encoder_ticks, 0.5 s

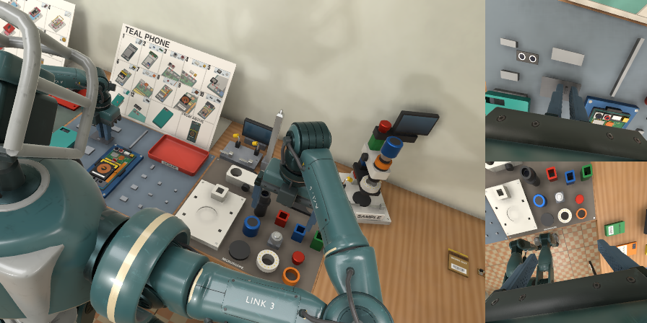R joints 5 105 17 122 -65 100 -144, 309 -368 1052, 0 0 -100, 0 -100 0, 110. L joints 88 46 -105 85 -90 73 -141, 515 269 804, 0 0 -100, 0 -100 0, 13. Torso joints 337. Base. Camera -194 -404 1675, 68 19 -71, 40 -91 14
2106,3244,2246,3440,1310,3187,412,110,3049,2567,851,3014,1025,2880,446,13,337,0,0,2048

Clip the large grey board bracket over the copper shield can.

2106,3244,2246,3440,1310,3187,412,110,3049,2567,851,3014,1025,2880,446,0,337,0,0,2048
